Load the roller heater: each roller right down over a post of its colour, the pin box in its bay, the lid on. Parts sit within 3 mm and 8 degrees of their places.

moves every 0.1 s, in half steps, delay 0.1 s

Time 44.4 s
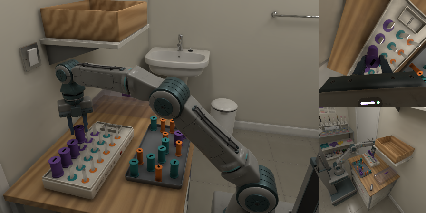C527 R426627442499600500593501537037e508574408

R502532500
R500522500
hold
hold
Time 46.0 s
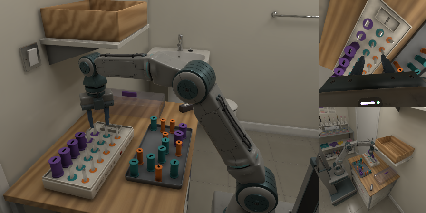C527 R448621446499600500592501540046e526559405

R610518521500492500500
R610518523500494500500
R610518523500494498500
R610518523498494498500
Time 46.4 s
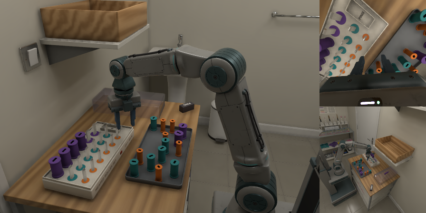C527 R471625451498600501590501544046e543550402

R610518521498494500500
R612518523500494500500
R612518523500492498500
R608518522500492498500
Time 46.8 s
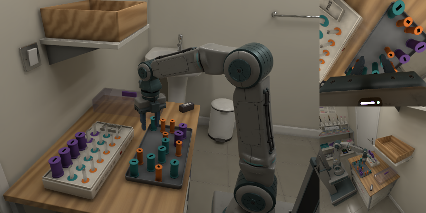C527 R494629456499600500588501548046e557546399

R596518518500494500500
R583516515500494500500
R561514511500494498500
R539512509500496498500
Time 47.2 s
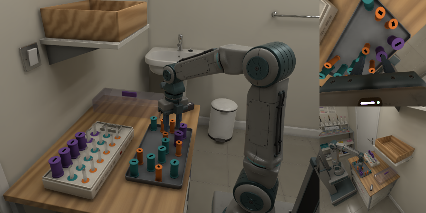C527 R515633460499600500585501553046e567545395

R517508505
R506504501
hold
hold
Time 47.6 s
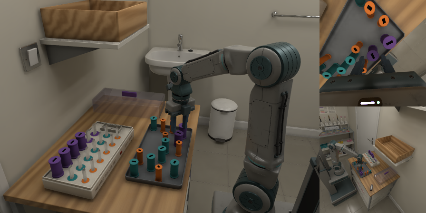C527 R520635462499600500584500554046e569545395

R500510500
R500524500
R500536500
R500540500
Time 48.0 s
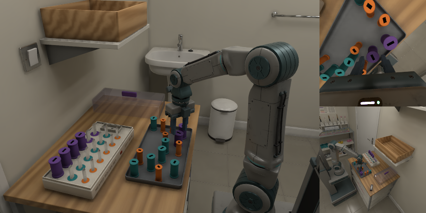C527 R520638462499600500584500554046e568545395

R502532500
R502520500
R500508500
hold
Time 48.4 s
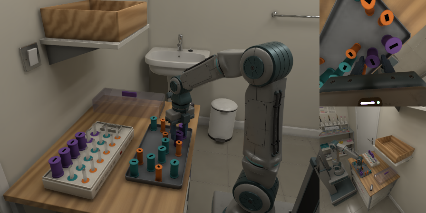C527 R520644462500600500584500554046e565545397

hold
R500500500500500500487
hold
hold
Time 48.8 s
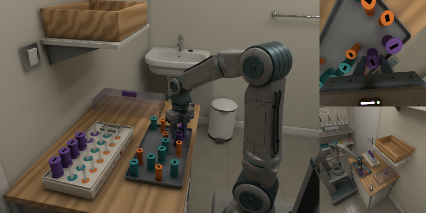C527 R520644462500600500584500554037e565545397

hold
R500496500500500500494
R500478500
R500454500
R500430498
R499416494
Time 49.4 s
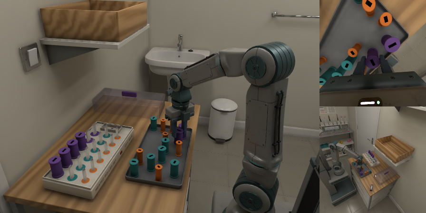C527 R520639462499600500584500554037e567545396

R496416467500510500500
R490428435500520500500
R467452416500528500500
R440476420498532500500
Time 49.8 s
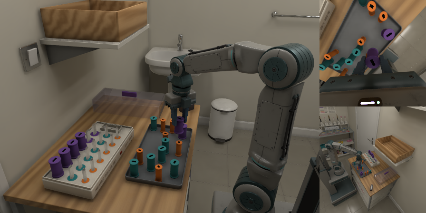C527 R519623455499600501588500548037e576544390

R414492439498534500500
R398496460498534500500
R388498481500534500500
R385500495500536500500
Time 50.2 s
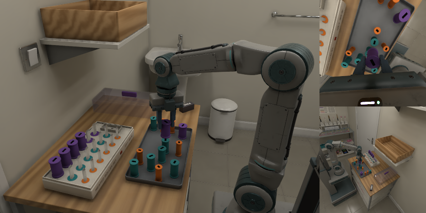C527 R503619441500600500597500526037e573544390

R387500505500536502500
R386500513500534502500
R386500519500534502500
R388500522500534500500
